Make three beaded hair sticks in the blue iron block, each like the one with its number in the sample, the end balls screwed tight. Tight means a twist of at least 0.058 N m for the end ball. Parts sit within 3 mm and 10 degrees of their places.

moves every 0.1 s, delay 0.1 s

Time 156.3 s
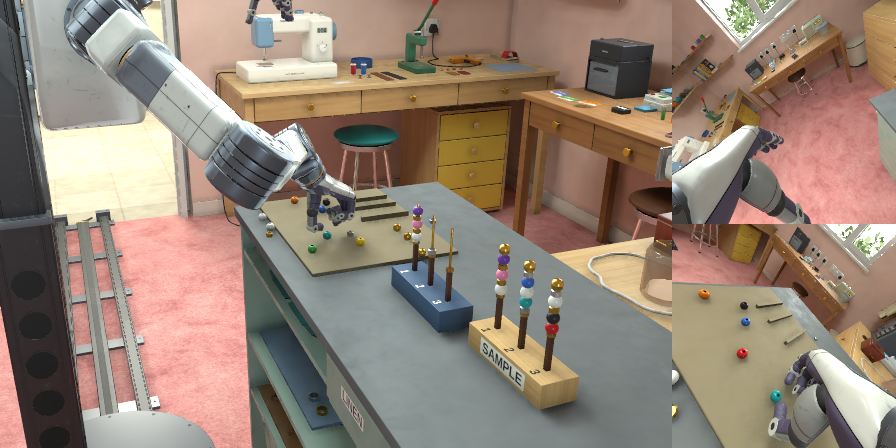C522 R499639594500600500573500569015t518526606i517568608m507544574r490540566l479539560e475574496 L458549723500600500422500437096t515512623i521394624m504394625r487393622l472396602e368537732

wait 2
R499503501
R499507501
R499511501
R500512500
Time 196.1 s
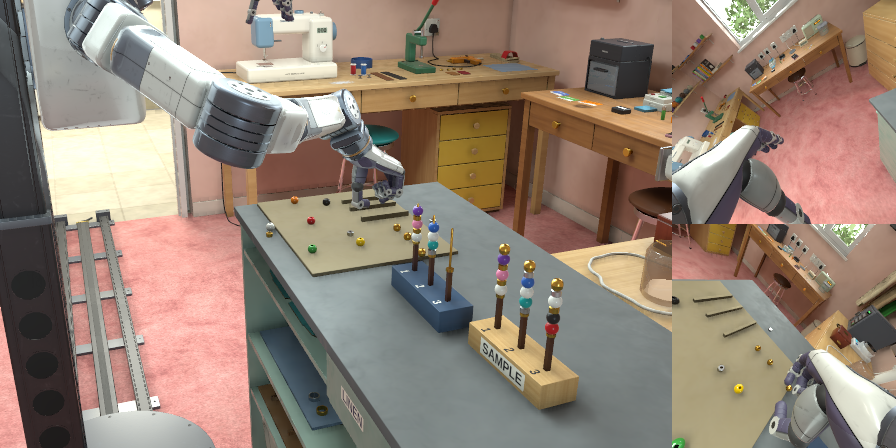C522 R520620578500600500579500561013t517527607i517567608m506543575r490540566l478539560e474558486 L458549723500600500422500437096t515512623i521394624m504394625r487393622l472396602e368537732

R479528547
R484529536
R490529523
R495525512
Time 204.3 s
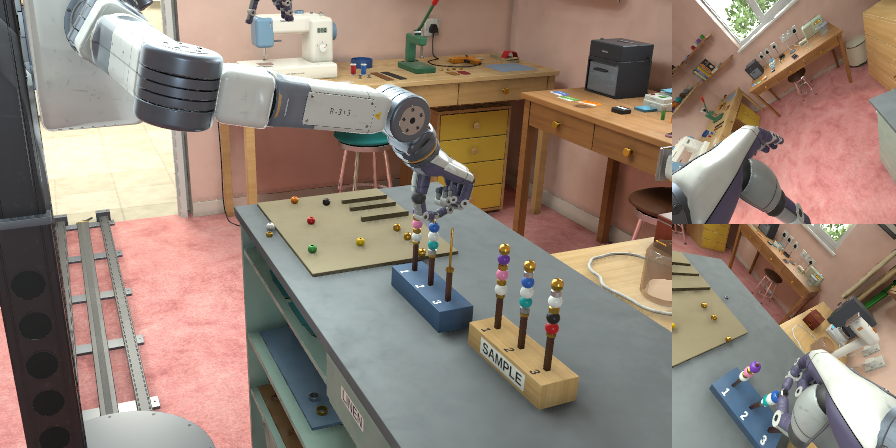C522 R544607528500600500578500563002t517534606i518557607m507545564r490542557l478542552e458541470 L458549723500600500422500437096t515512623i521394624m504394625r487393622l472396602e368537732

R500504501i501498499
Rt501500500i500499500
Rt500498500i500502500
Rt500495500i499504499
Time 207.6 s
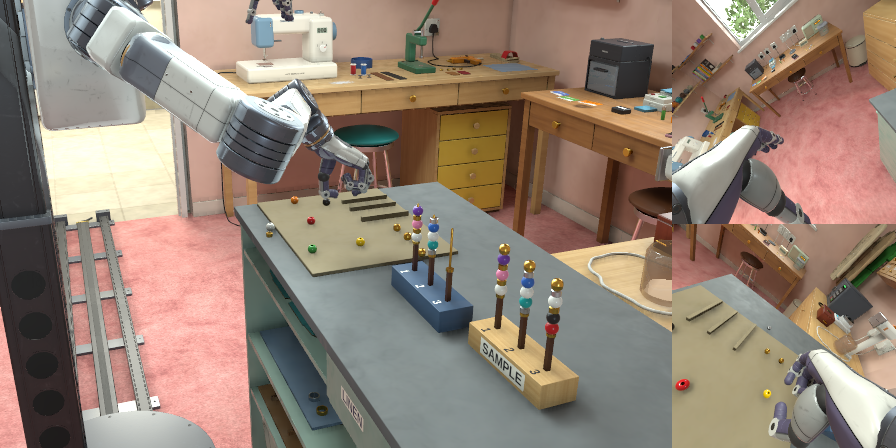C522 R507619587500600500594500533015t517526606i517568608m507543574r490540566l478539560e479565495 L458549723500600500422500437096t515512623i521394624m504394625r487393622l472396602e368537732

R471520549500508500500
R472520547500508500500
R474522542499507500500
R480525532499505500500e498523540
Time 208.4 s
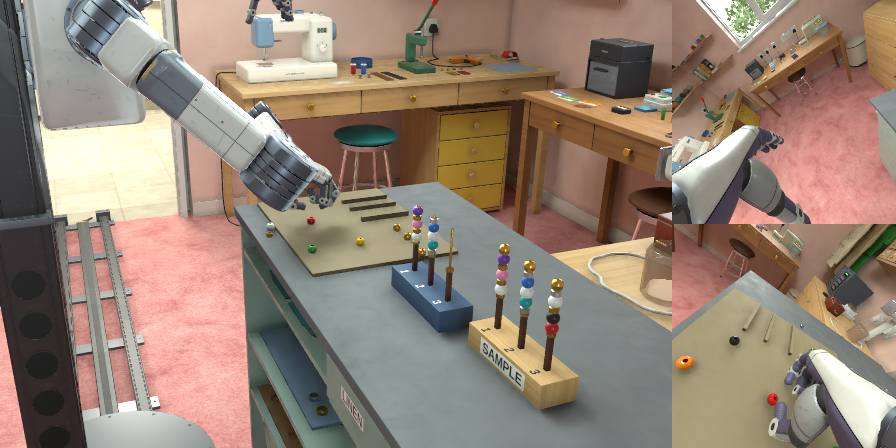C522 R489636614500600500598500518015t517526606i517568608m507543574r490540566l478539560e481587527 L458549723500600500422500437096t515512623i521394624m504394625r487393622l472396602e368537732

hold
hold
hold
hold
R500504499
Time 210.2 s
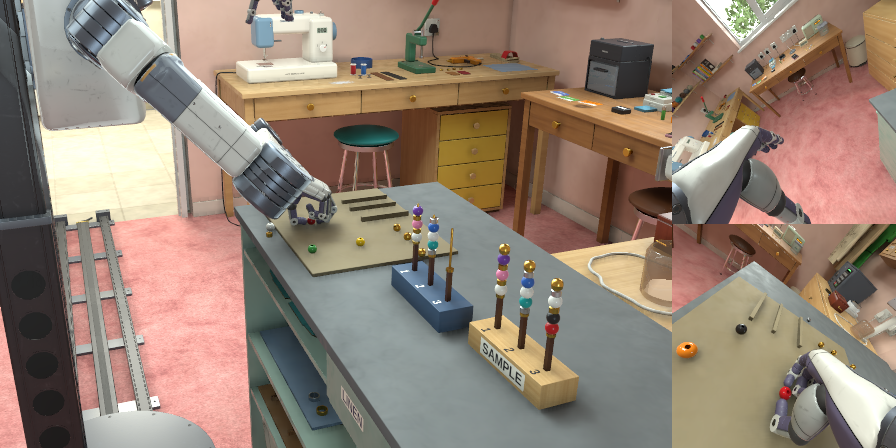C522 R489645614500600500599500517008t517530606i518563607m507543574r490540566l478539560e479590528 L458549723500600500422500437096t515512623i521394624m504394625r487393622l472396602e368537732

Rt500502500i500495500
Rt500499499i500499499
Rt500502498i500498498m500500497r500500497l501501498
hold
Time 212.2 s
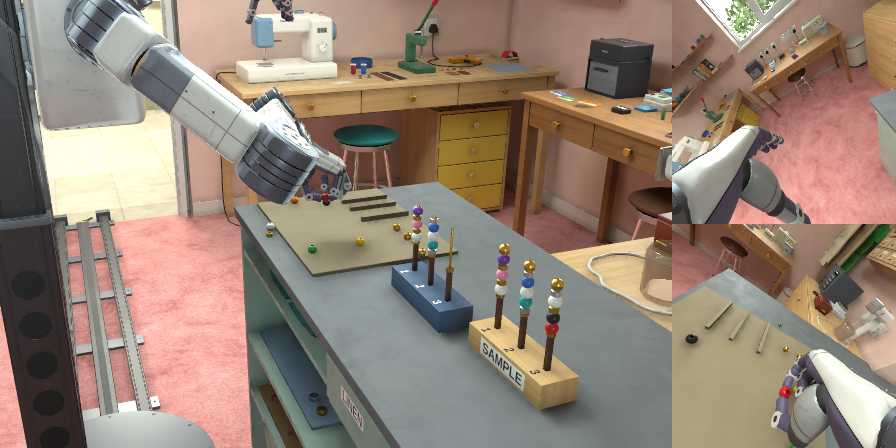C522 R498625598501600500599500516004t518532606i518560607m507544564r490542557l478541553e482577511 L458549723500600500422500437096t515512623i521394624m504394625r487393622l472396602e368537732

R528474451500501500500
R527474451
R528474451500501500500
R528475451500501500500
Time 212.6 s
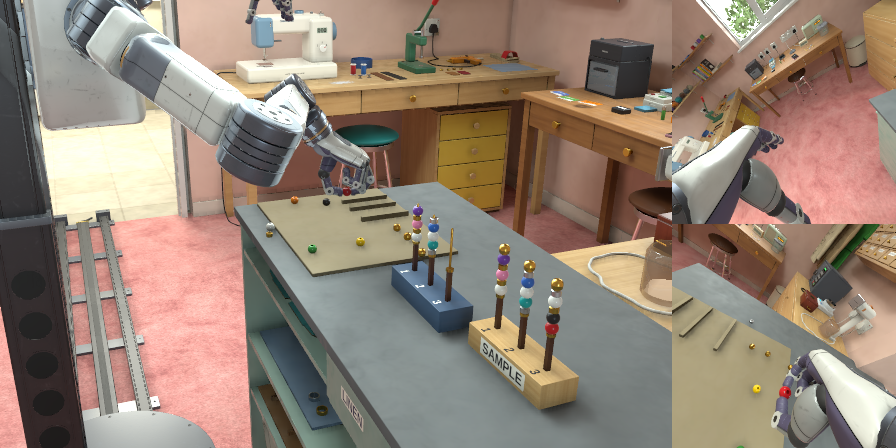C522 R509616580501600500599500514004t518532606i518560607m507544564r490542557l478541553e478564493 L458549723500600500422500437096t515512623i521394624m504394625r487393622l472396602e368537732

R528475451500502500500
R528475451
R527475451
R528475450500501500500
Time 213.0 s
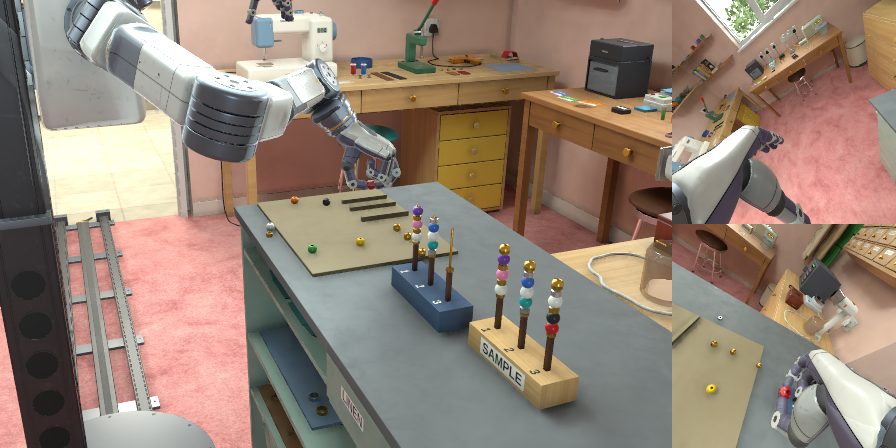C522 R520606562500600500599500513004t518532606i518560607m507544564r490542557l478541553e469552479 L458549723500600500422500437096t515512623i521394624m504394625r487393622l472396602e368537732

R528476450500502500500
R529479449
R529484448500502500500
R530489447
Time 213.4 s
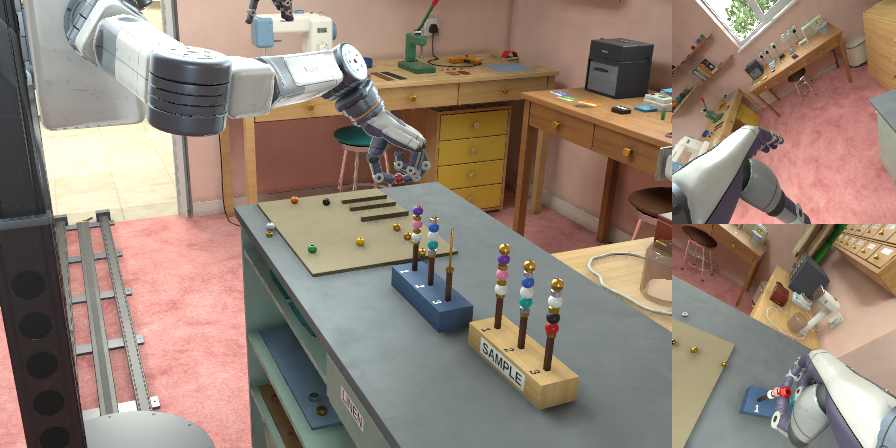C522 R530598545500600500599500511004t518532606i518560607m507544564r490542557l478541553e460542471 L458549723500600500422500437096t515512623i521394624m504394625r487393622l472396602e368537732

R530494447
R528498450500501500500
R525502455
R519507465500502499500
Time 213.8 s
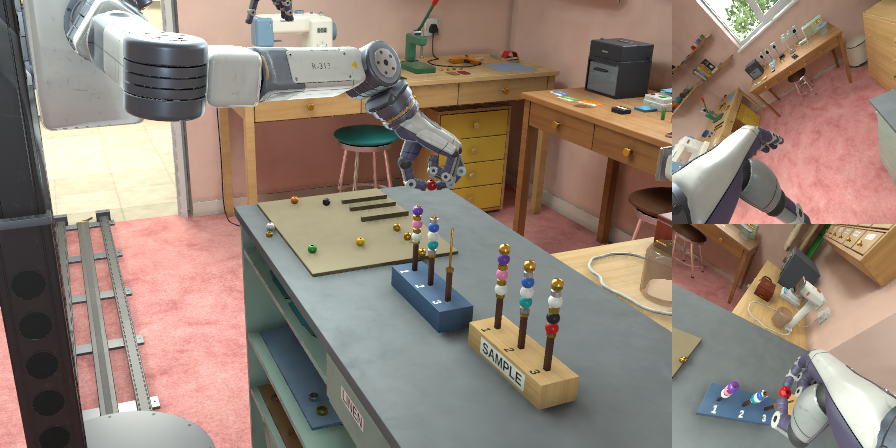C522 R543594524500600500600500510004t518532606i518560607m507544564r490542557l478541553e455538468 L458549723500600500422500437096t515512623i521394624m504394625r487393622l472396602e368537732

R512513478
R506517489
R503517496
R501513499
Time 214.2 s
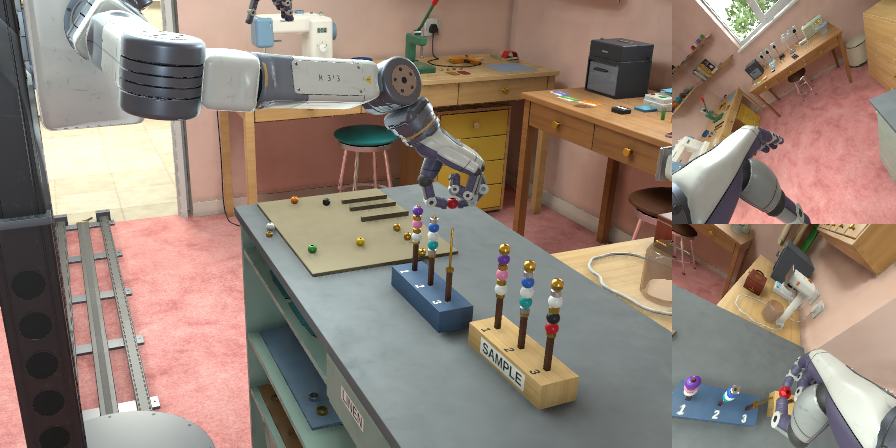C522 R549598513500600500600500508004t518532606i518560607m507544564r490542557l478541553e454538467 L458549723500600500422500437096t515512623i521394624m504394625r487393622l472396602e368537732

hold
hold
hold
hold
hold
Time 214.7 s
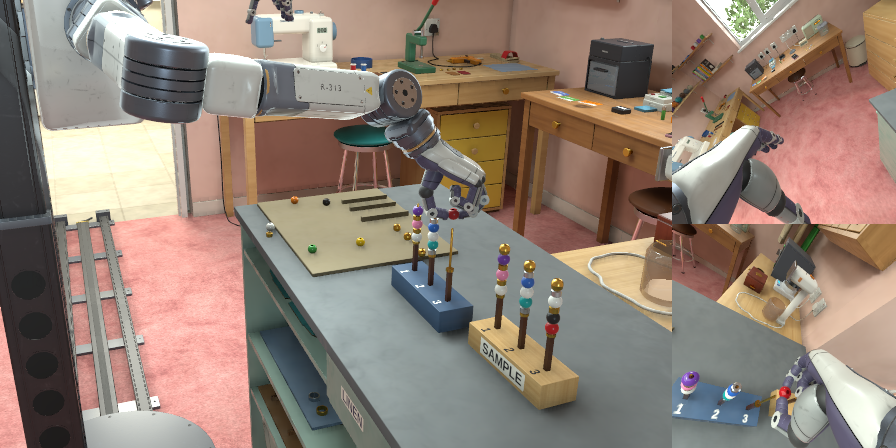C522 R549602513501600500600499508004t518532606i518560607m507544564r490542557l478541553e455538468 L458549723500600500422500437096t515512623i521394624m504394625r487393622l472396602e368537732

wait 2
R500501500
R500503500
R500505501
R500506501
R500506501
R500507500
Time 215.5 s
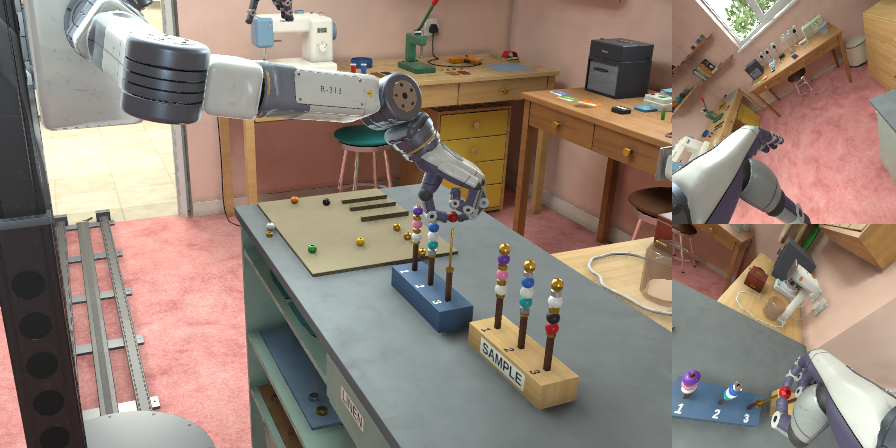C522 R549603513501600500600499508004t518532606i518560607m507544564r490542557l478541553e455539468 L458549723500600500422500437096t515512623i521394624m504394625r487393622l472396602e368537732

R500506500
R500504500
R500503500
R500503500
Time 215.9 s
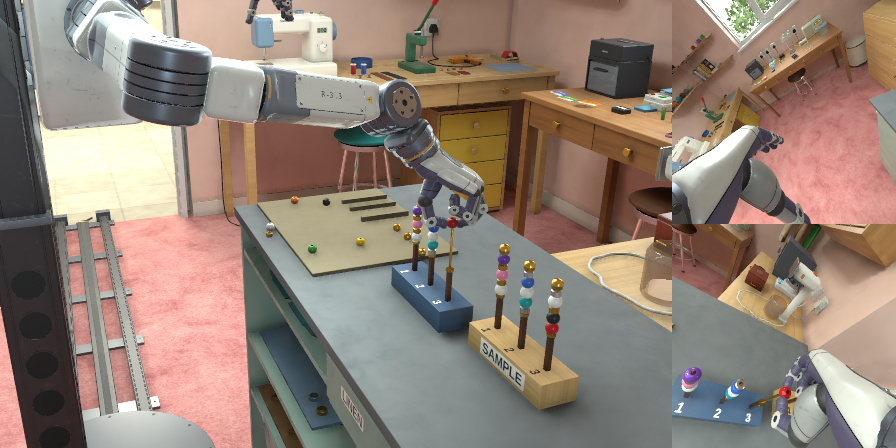C522 R549605513501600500600499508004t518532606i518560607m507544564r490542557l478541553e455539468 L458549723500600500422500437096t515512623i521394624m504394625r487393622l472396602e368537732

R500504500
R500504500
R500505500
R500506500
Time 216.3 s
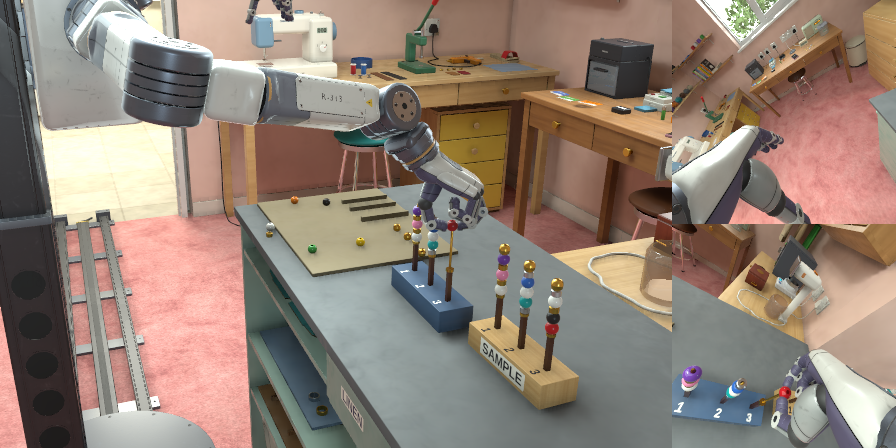C522 R549606513501600500600499508004t518532606i518560607m507544564r490542557l478541553e456540468 L458549723500600500422500437096t515512623i521394624m504394625r487393622l472396602e368537732

R500506500
R500507500
R500506500
R500507500
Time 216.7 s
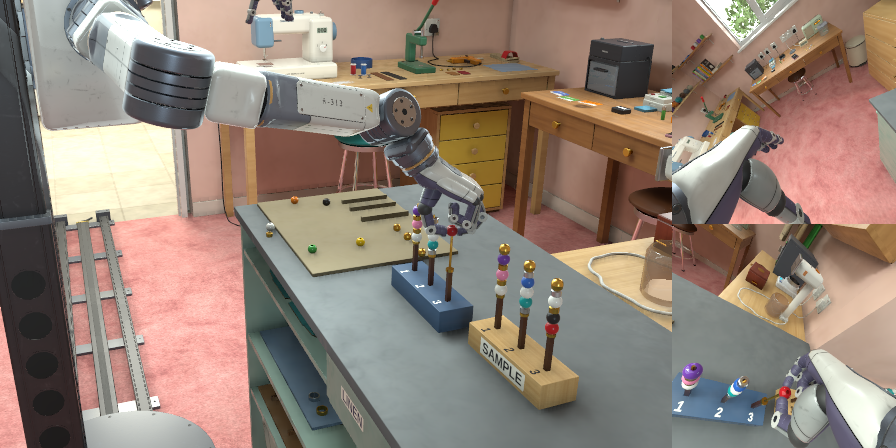C522 R549609513501600500600499508004t518532606i518560607m507544564r490542557l478541553e456540468 L458549723500600500422500437096t515512623i521394624m504394625r487393622l472396602e368537732

R500506500
R500507500
R500506500
R500506500
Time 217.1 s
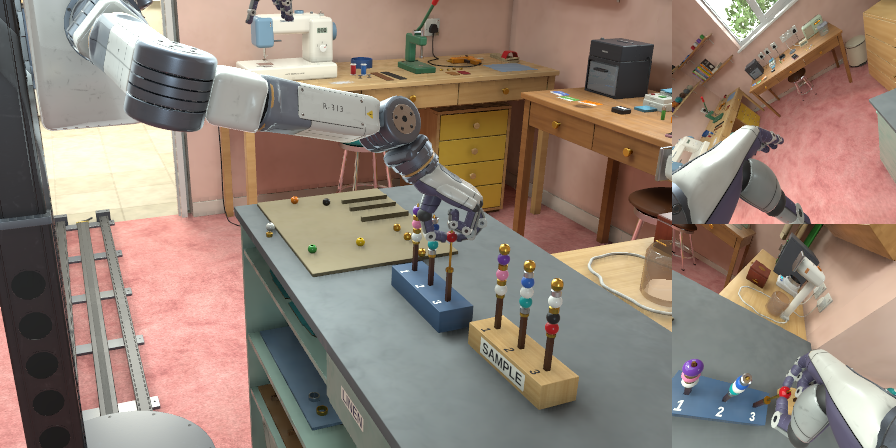C522 R549611513501600500600499508004t518532606i518560607m507544564r490542557l478541553e456541469 L458549723500600500422500437096t515512623i521394624m504394625r487393622l472396602e368537732

R500506500
R500507500
R500507500
R500506500
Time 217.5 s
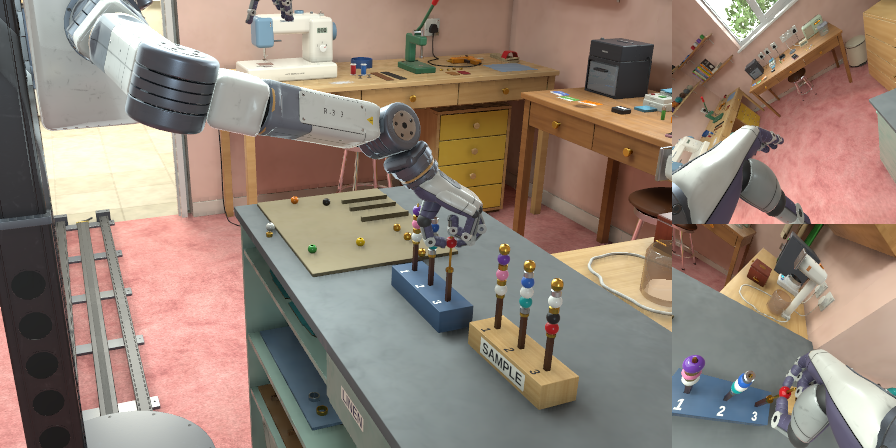C522 R549614514501600500600499508004t518532606i518560607m507544564r490542557l478541553e457542469 L458549723500600500422500437096t515512623i521394624m504394625r487393622l472396602e368537732

R500506500
R500506500
R500506501
R500506501
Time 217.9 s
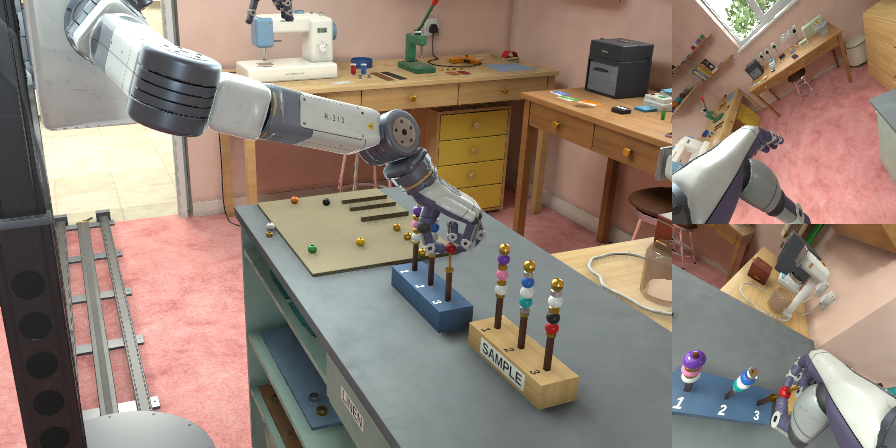C522 R549616513501600500600499508004t518532606i518560607m507544564r490542557l478541553e457542469 L458549723500600500422500437096t515512623i521394624m504394625r487393622l472396602e368537732

R500507500
R500507499
R500507500
R500506500
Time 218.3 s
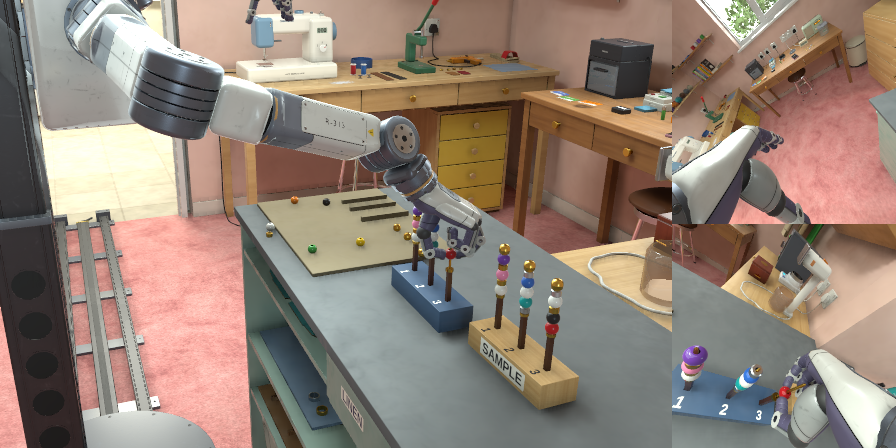C522 R549619514501600500600499508004t518532606i518560607m507544564r490542557l478541553e458543470 L458549723500600500422500437096t515512623i521394624m504394625r487393622l472396602e368537732

R500506500
R500506500
R500506500
R500506500
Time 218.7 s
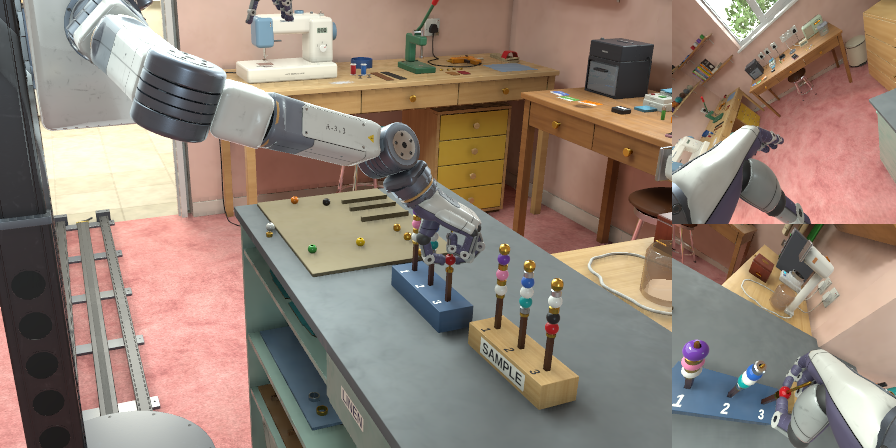C522 R549621514501600500600499508004t518532606i518560607m507544564r490542557l478541553e458544470 L458549723500600500422500437096t515512623i521394624m504394625r487393622l472396602e368537732

R500504500t499501499i500498499
Rt501500500i500499500
R500501500t500498500i500502500
Rt500495500i500504500
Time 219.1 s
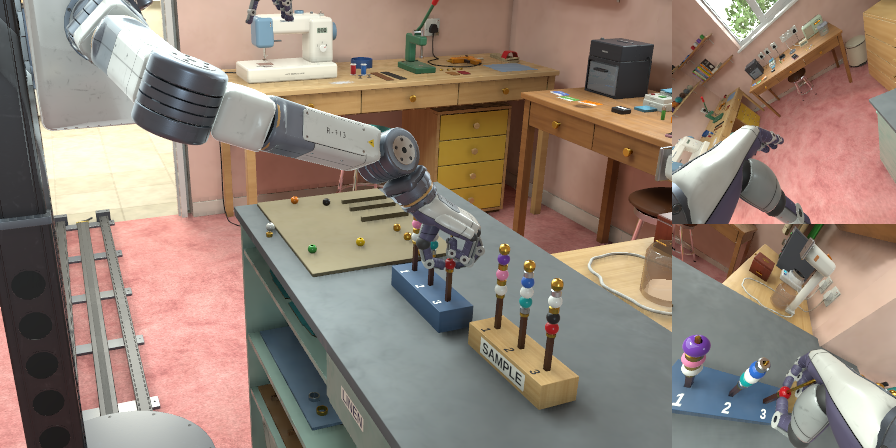C522 R549623514501600500600499508005t518532606i518560607m507544564r490542557l478541553e458545470 L458549723500600500422500437096t515512623i521394624m504394625r487393622l472396602e368537732

Rt499493500i499508500m500499503r500500502l500500502
Rm500499506r500498503
Rt499498500i499504500m500500506r500499506l501497503
Rm500500506l501498503
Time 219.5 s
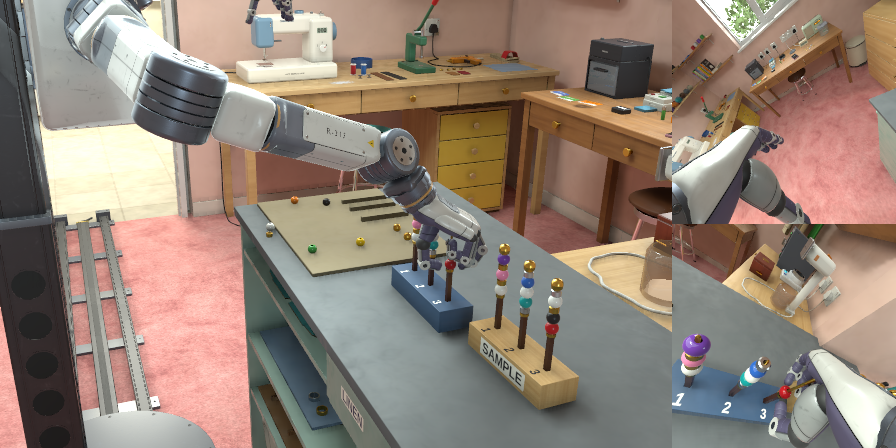C522 R549623514501600500600499508015t517526607i517567608m507543567r490541559l478541554e458545470 L458549723500600500422500437096t515512623i521394624m504394625r487393622l472396602e368537732

Rm500500504r500500504l501499503
Rm500500503l500500502
Rr500500502l500500502
hold
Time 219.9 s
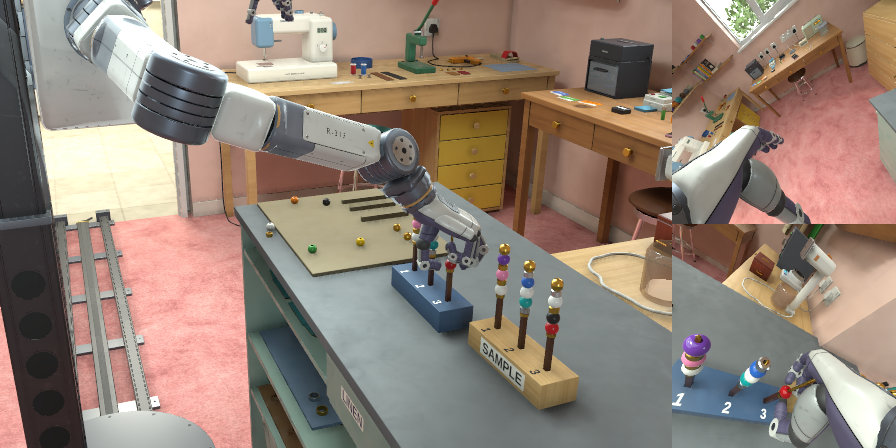C522 R549623514501600500600499508015t517526607i517568608m507544574r490540565l479539558e458545470 L458549723500600500422500437096t515512623i521394624m504394625r487393622l472396602e368537732

Rl500500501
R500499500l500500501
R500493500
R500485500
R500471500
R500458500
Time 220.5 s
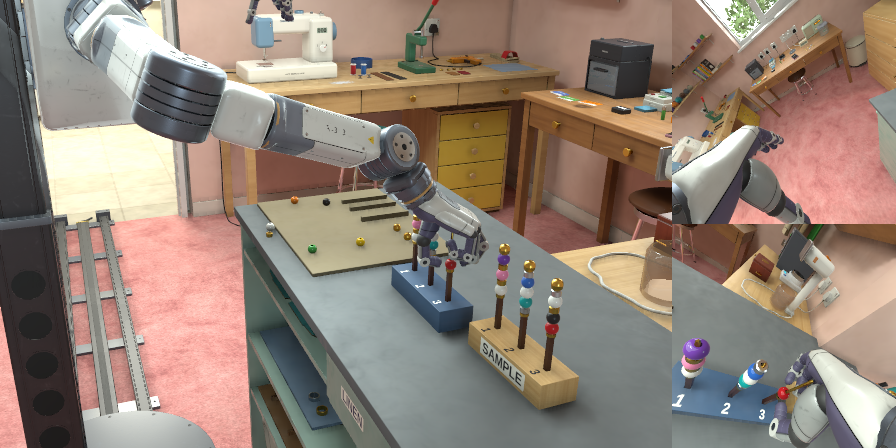C522 R549620514501600500600499508015t517526607i517568608m507544574r490541566l478539559e458544470 L458549723500600500422500437096t515512623i521394624m504394625r487393622l472396602e368537732

R499446500
R497445504
R492463521500501501500
R485487540500503501500
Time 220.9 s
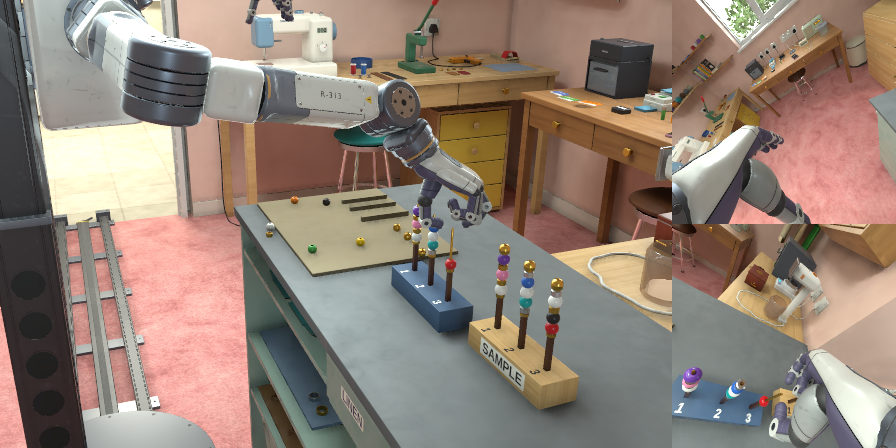C522 R548602514501600500600499508015t517526607i517568608m507544574r490541566l478539560e455539468 L458549723500600500422500437096t515512623i521394624m504394625r487393622l472396602e368537732

R481507554500504501500e516511508
R480513556500505500500e520513512
R479515558500505500500
R478515558500505500500
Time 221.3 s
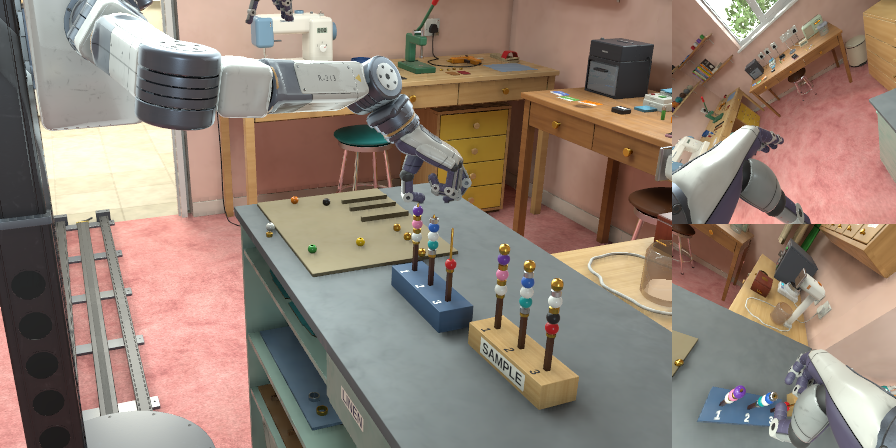C522 R542601531500600500600500503015t517526607i517568608m507544574r490541566l479539560e459541470 L458549723500600500422500437096t515512623i521394624m504394625r487393622l472396602e368537732

R478515558500505500500
R478515557500505500500
R478515557500504501500
R479515557500504501500e531526536
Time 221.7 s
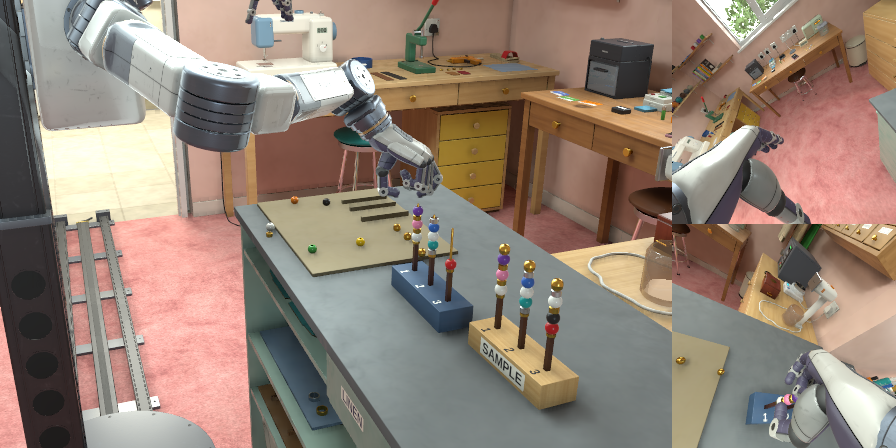C522 R533606552501600500600499496015t517526607i517568608m507544574r490541566l479539560e469551479 L458549723500600500422500437096t515512623i521394624m504394625r487393622l472396602e368537732

R479515557500504500500
R479514557500505500500
R478515557500505500500
R478516557500505500500
